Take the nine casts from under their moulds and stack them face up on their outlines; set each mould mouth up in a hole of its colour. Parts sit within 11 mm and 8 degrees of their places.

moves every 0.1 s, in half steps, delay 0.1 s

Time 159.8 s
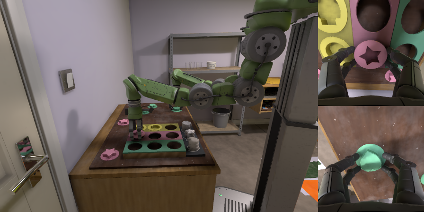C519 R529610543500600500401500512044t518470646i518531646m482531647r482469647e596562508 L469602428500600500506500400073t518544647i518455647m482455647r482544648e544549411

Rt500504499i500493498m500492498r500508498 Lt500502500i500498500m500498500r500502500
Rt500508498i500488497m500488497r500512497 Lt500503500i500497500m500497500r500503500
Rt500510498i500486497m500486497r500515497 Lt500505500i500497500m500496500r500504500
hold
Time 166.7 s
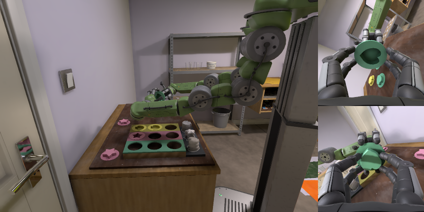C519 R499576497463501407420550533042t518471646i518529646m482528646r482472646e587554517 L495574489537502593542589481070t518542647i518456647m482455647r482542647e544552412

R511524526521494492500t500493500i500508500m500508500r500492500 L479524422464494486500
R509532516530492487500r500492500 L477528418452490481500
R509538511537490485500t500495500r500494500 L478532416445486478500
R508540509542488483500m500503500 L480532418445484478500
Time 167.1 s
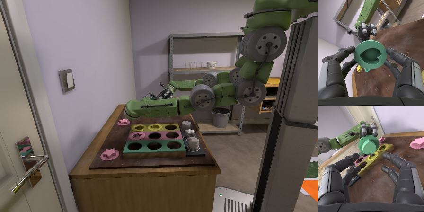C519 R501583502469522408422549539055t518464646i518536646m482535646r482464646e585551519 L490581472533526591554573459070t518542647i518455647m482455647r482542647e545549406

R506538508542488483500 L481530419445480478500
R505534507543488485500t500499501i500501501m500501501 L480528420444478479500
R504532504545490486500 L479526422444474479500
R504528504543490488500 L480524423447472482500
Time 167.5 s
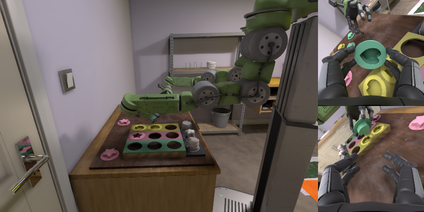C519 R502592504480552417424545547059t518462647i518537647m482537647r482463646e582548518 L485588455525556579572544446070t518542647i518455647m482455647r482542647e546545402

R506526503543490490500 L482522425448468483500
R506520503543490490500 L482518425447466485500
R504514501545490492500 L480514426448464486500
R504510501545490492500 L480510426450462490500
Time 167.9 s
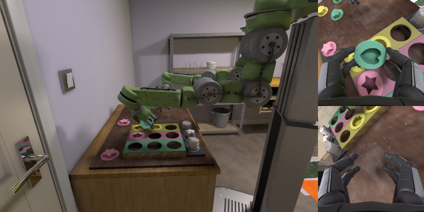C519 R503597505490576436423535554059t518462647i518537647m482537647r482463646e580547513 L480593439517579558588515455070t518542647i518455647m482455647r482542647e547541400

R504504501545490492500 L480506426451460491500
R507498501545490495500 L482502425452460494500
R507490501544490496500 L482496427453458496500
R507486501544490496500 L482492430453456498500
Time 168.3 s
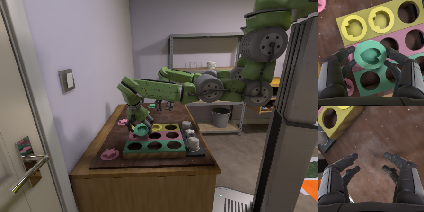C519 R504598506498593463420521557059t518462647i518537647m482537647r482463646e580546506 L475595422508594532598499481070t518542647i518455647m482455647r482542647e548538400

R504478501542490498500 L482488433456458501500
R506476500541492499500 L484488437459460504500
R506474500534492501500 L486498450468468503500
R506476500528494501500 L491510465476478503500
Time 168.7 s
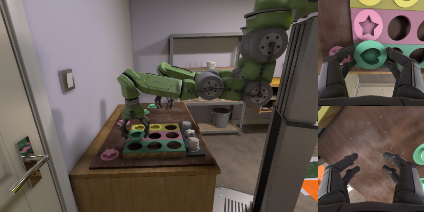C519 R505594507500600491417505556059t518462647i518537647m482537647r482463646e580545499 L471593408501600506600498510070t518542647i518455647m482455647r482542647e547537401

R504482501518496500500 L496514483487488502500
R504492501508498500500 L501508496
R503496503503498500500 L503504503499500501500
L503500503
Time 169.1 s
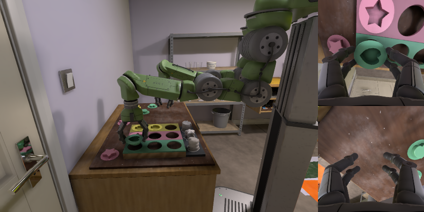C519 R505591507500600500416500554059t518462647i518537647m482537647r482463646e580545497 L470596405500600500599500515070t518542647i518455647m482455647r482542647e547538402

R503498500500500500500
hold
L503500500
L504508501
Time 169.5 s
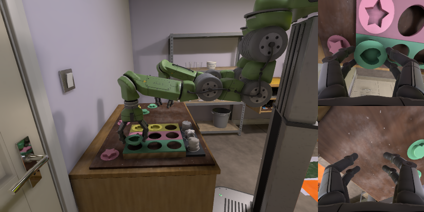C519 R505591507500600500416500554059t518462647i518537647m482537647r482463646e580545497 L470596405500600500599500515070t518542647i518455647m482455647r482542647e547538402

L504518501
L503522503
L503520503
L503516503
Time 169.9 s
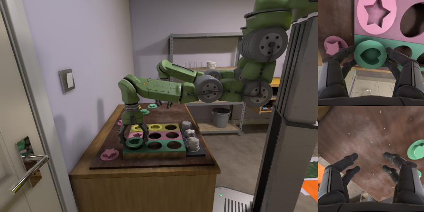C519 R505591507500600500416500554059t518462647i518537647m482537647r482463646e580545497 L470600406500600500599500515070t518542647i518455647m482455647r482542647e548540402

L504512501
L503506500
L503504500
hold
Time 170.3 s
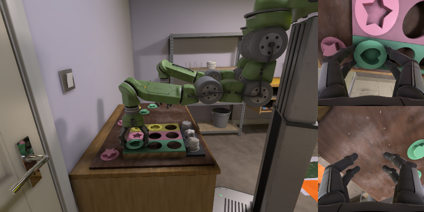C519 R505591507500600500416500554059t518462647i518537647m482537647r482463646e580545497 L470602406500600500599500515070t518542647i518455647m482455647r482542647e548541402

hold
hold
hold
L503498503
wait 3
Lt500498500i500502500m500502500r500498500
Lt500501500i500501500m500501500r500500501
Li500499500m500499500r500501500
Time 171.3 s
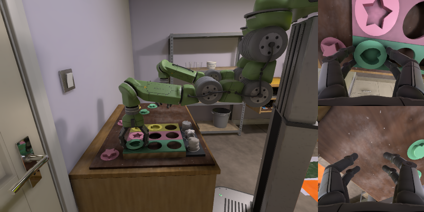C519 R505591507500600500416500554059t518462647i518537647m482537647r482463646e580545497 L470603406500600500599500515071t518542647i518455647m482455647r482542647e548541402

Lt500502500i500498500m500498500r500502500
Lt500502500i500497500m500497500r500503500
Lt500503500i500497500m500497500r500504500
Lt500506500i500496500m500496500r500508500
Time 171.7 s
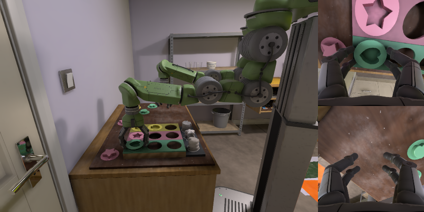C519 R505591507500600500416500554059t518462647i518537647m482537647r482463646e580545497 L470602406500600500599500515076t518544647i518453647m482453647r482543647e548541402

L500496500i500498500m500498500r500508500
L487480496r500507499
L470464492500498500500r500502500
L444468485500496500500r500499500
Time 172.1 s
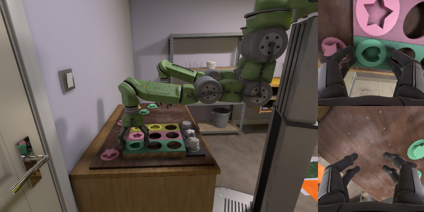C519 R505591507500600500416500554059t518462647i518537647m482537647r482463646e580545497 L468600405500600500599500515083t518550647i518450647m482450647r482552647e544539402

L425484479500496500500t501500500r500498500
R501500501 L415494478501496501500
L415498478501494501500
L428504479
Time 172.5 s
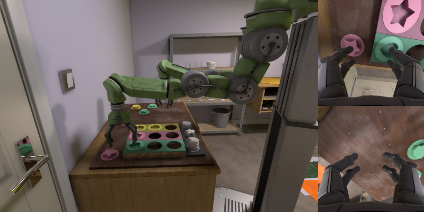C519 R505591507500600500416500554059t518462647i518537647m482537647r482463646e580545497 L452598401501600501598499518083t519550647i518450647m482450647r482550647e527531400

L445510483500496503500
L471510490499498504500
L491506498
hold
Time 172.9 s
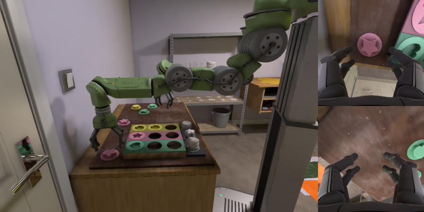C519 R505591507500600500416500554059t518462647i518537647m482537647r482463646e581545497 L442600398501600501598499521083t519550647i518450647m482450647r482550647e519528399

hold
hold
hold
L503518503t500495500i500505500m500505500r500495500
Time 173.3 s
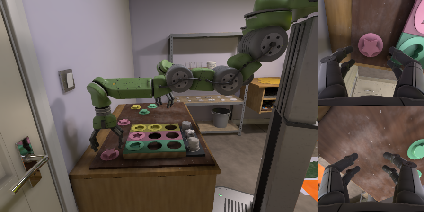C519 R505591507500600500416500554059t518462647i518537647m482537647r482463646e580545497 L442600398500600500598500520083t519550647i518450647m482450647r482550647e519528399

L502534504t500489500i500510500m500510500r500489500
L502540504499500499500i500511500m500511500r500488500
L502534504t500493500i500512500m500512500r500488500
L503524503t500496500i500505500m500505500r500495500
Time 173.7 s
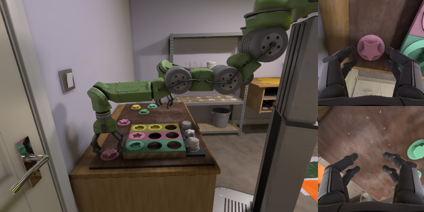C519 R505591507500600500416500554059t518462647i518537647m482537647r482463646e580545497 L442607399501600500598499521064t519540647i518460647m482460647r482540647e518530399

L504514501t500496500i500505500m500505500r500495500
L504504501t500499500i500502500m500502500r500499500
Lt500496499i500508499m500508499r500493499
Li500502500m500502500r500499500
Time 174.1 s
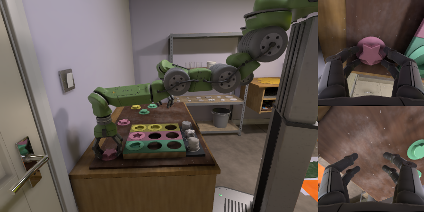C519 R505591507500600500416500554059t518462647i518537647m482537647r482463646e580545497 L442610399501600500598499521054t519536647i518466647m482466647r482535647e517531399

Lt500496499i500505499m500505499r500495499
Lt500499500i500498500m500498500r500501500
hold
hold
L506496500t500501500
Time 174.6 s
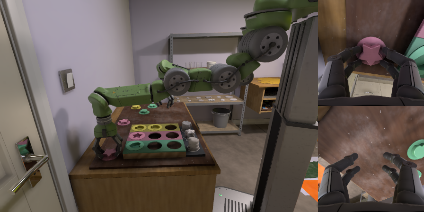C519 R505591507500600500416500554059t518462647i518537647m482537647r482463646e580545497 L442610399501600500598500521049t519533646i518468646m482468646r482532646e517531399

hold
Le507532501
hold
Le504522501
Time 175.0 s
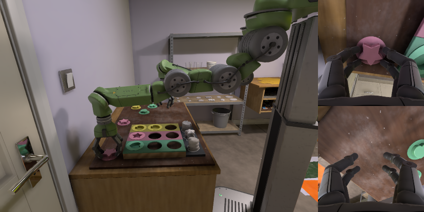C519 R505591507500600500416500554059t518462647i518537647m482537647r482463646e580545497 L442610399500600500598500521050t519533646i518467646m482467646r482532646e518533399

hold
hold
Lt500495500i500505500m500505500r500495500
Lt500489500i500511500m500511500r500489500
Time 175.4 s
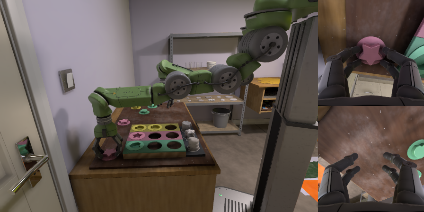C519 R505591507500600500416500554059t518462647i518537647m482537647r482463646e580545497 L442610399500600500598500521049t519533646i518468646m482468646r482532646e518535399

Lt500489500i500512500m500512500r500489500
Lt500489500i500512500m500512500r500489500e501506501
Lt499500500i500501500m500508500r500492500
Lt500497499i500506498m500502499r500498499
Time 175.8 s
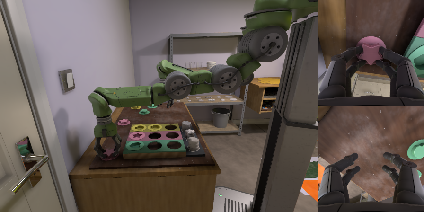C519 R505591507500600500416500554059t518462647i518537647m482537647r482463646e580545497 L442610399500600500598500521034t519525647i518475648m482482647r482519646e518535399

Lt500493497i500512496m500505497r500495497
Lt500490496i500515495m500507496r500493496
R507498501 L504480501t500490497
R517498499 L504446501t500489497i500516495m500506498r500494498
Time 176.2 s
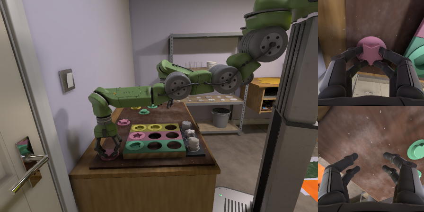C519 R505591507500600500416500554059t518462647i518537647m482537647r482463646e581545497 L442609399501600500598499521032t518524646i518476647m482487644r482513643e518535399

R524498497 L512420513m500504499r500496499
R528498498 L526412534e522488517
R531498498 L543432557500502500500
R535498497 L552458576500504500500
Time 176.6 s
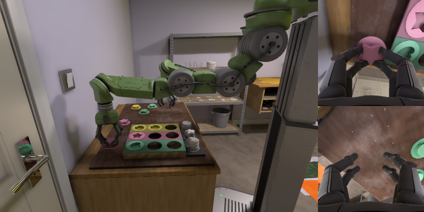C519 R510591506500600500416500554059t518462647i518537647m482537647r482463646e586546497 L446593405499600500598501520032t518524646i518476647m482487644r482513643e524533402

R538500496 L560484589
R535500497 L562494593
R535500497 L562500593500502497500
R538500496 L562500593501504499500
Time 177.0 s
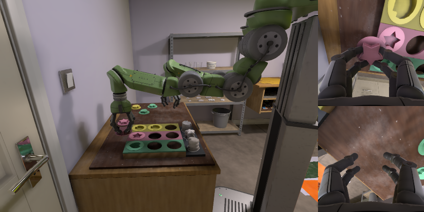C519 R517591506500600500416500554059t518462647i518537647m482537647r482463646e592547496 L458591423500600500598501518032t518524646i518476647m482487644r482513643e534536410

R538500496 L563500591500504500500
R537500495 L562500590
R537498495 L562500590501502499500
R537498495e525512499 L562500590501504499500
